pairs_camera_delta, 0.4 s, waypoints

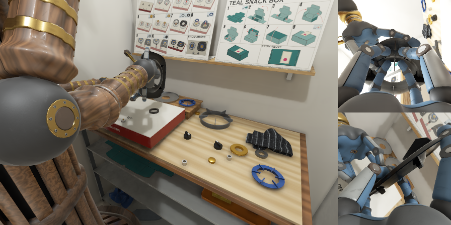R -118 -193 867, -10 -18 98, 99 6 11, 0, tips 0 -5 174, 123 -1 173, -1 7 175, -127 -1 171. L -145 -130 877, 85 15 -50, -10 99 13, 34, tips 0 26 179, 27 0 179, 0 -27 179, -27 0 179. Base. Camera 1362, -1 -88 -47

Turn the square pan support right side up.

R: position x=-1 y=-1 z=-1 rotation rx=+0.3 ry=+0.1 rz=-0.2 thumb thumb_x=+0 thumb_y=+29 thumb_z=-25 index index_x=-7 index_y=+1 index_z=+3 middle middle_x=+1 middle_y=-43 middle_z=-43 ring ring_x=+8 ring_y=+0 ring_z=+5 | L: position x=-1 y=+0 z=+0 rotation rx=+0.5 ry=+0.1 rz=-0.3 grip=-14 thumb thumb_x=+0 thumb_y=-8 thumb_z=+0 index index_x=-7 index_y=+0 index_z=+0 middle middle_x=+0 middle_y=+8 middle_z=+0 ring ring_x=+8 ring_y=+0 ring_z=+0 | base forward=+0 left=+0 turn_left=+0.0
